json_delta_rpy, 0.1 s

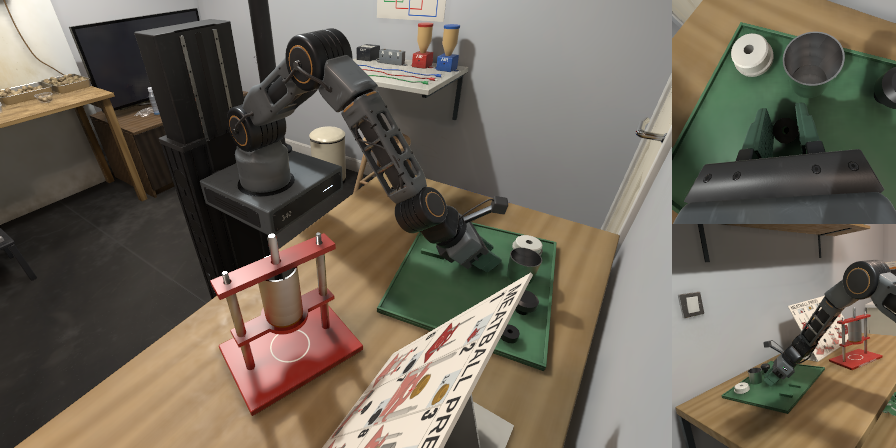R 669 32 32, 58 51 -64, 66 -75 0, 30. Base. Camera 811 -605 545, -52 62 -58, 78 62 -4

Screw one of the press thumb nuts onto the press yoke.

{"arm": {"grip": 0.00}}
